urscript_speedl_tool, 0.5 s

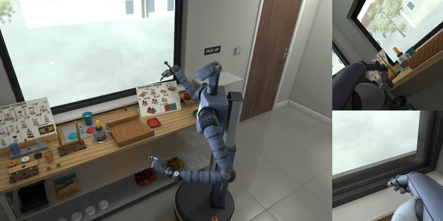R -35 909 2157, -67 74 8, 12 0 99, 96, tips 15 -12 123, 21 106 124, 4 106 125, -13 107 122, -28 104 102. L -83 1178 1207, -63 66 41, 51 75 -42, 0, tips 33 -78 94, 28 -110 121, 6 -40 64, -10 -37 59, -22 -38 54. Base. Camera 2041, 0 51 86, 100 -1 0

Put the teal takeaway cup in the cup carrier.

speedl(in_tool([0.003, -0.002, 0.002, 0.00, 0.00, 0.00]), a=5) # right
rq_move(0) # right
set_thumb([0.000, 0.000, 0.000]) # right
set_index([0.000, 0.000, 0.000]) # right
set_middle([0.000, 0.000, 0.000]) # right
set_ring([0.000, 0.000, 0.000]) # right
set_little([0.000, 0.000, 0.000]) # right
speedl(in_tool([-0.001, 0.001, -0.001, 0.00, 0.00, 0.00]), a=5) # left
rq_move(255) # left
set_thumb([0.000, 0.000, 0.000]) # left
set_index([0.000, 0.000, 0.000]) # left
set_middle([0.000, 0.000, 0.000]) # left
set_ring([0.000, 0.000, 0.000]) # left
set_little([0.000, 0.000, 0.000]) # left
set_base([0.165, 0.017, 0.382])
